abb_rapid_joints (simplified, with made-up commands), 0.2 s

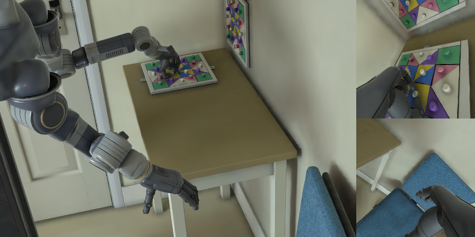R joints -36 35 91 133 -4 -112 -63, 342 -318 92, 0 0 -100, 100 0 0, 96, tips 15 -12 123, 21 106 124, 4 106 125, -13 107 122, -28 104 102. L joints 78 49 -76 85 21 -67 45, 507 493 14, 3 2 -100, -75 -67 -4, 10, tips 18 -29 107, 18 -64 108, 6 -44 70, -10 -41 62, -21 -40 56. Torso joints 528. Base. Camera 226 -1346 1001, 13 83 -54, 97 -21 -9
T_ROB_R: MoveAbsJ [-36.3,35.5,91.0,132.6,-3.9,-111.6,-63.4], v10, fine, tool0;
T_ROB_R: g_MoveTo 96.0;
T_ROB_R: Set_thumb [14.9,-12.0,123.1];
T_ROB_R: Set_index [21.1,105.6,124.2];
T_ROB_R: Set_middle [4.0,106.3,125.3];
T_ROB_R: Set_ring [-12.5,106.7,121.6];
T_ROB_R: Set_little [-28.1,104.4,102.2];
T_ROB_L: MoveAbsJ [77.9,49.3,-76.4,84.7,21.2,-67.3,44.8], v10, fine, tool0;
T_ROB_L: g_MoveTo 9.9;
T_ROB_L: Set_thumb [17.8,-28.9,106.7];
T_ROB_L: Set_index [18.1,-63.5,108.3];
T_ROB_L: Set_middle [6.0,-44.0,70.2];
T_ROB_L: Set_ring [-10.0,-41.0,62.1];
T_ROB_L: Set_little [-21.2,-40.2,55.8];
Set_torso [528.0];
Set_base [0.0,0.0,0.0];

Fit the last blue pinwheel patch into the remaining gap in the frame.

T_ROB_L: MoveAbsJ [77.9,49.8,-75.9,85.2,21.8,-68.1,44.6], v40, fine, tool0;
T_ROB_L: g_MoveTo 11.4;
T_ROB_L: Set_thumb [16.8,-28.0,106.0];
T_ROB_L: Set_index [17.1,-65.8,107.3];
T_ROB_L: Set_middle [6.0,-44.1,72.7];
T_ROB_L: Set_ring [-10.0,-41.1,63.7];
T_ROB_L: Set_little [-21.1,-40.2,57.6];
